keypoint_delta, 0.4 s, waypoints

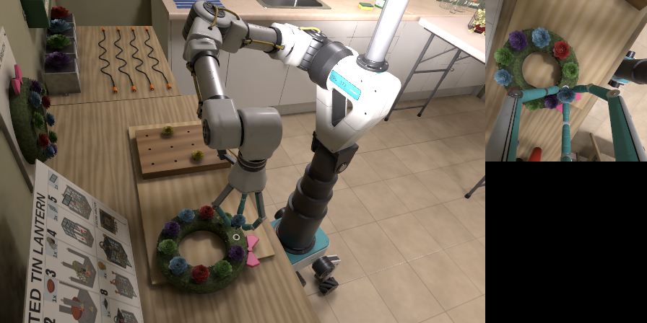R 84 659 486, 0 100 1, 95 0 30, 34, tips 0 -24 199, 21 11 199, -19 11 199. Camera 772, 10 68 72, 99 -14 0

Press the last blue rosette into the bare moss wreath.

R504517495514500504487500496t500508498i490492497m508495498
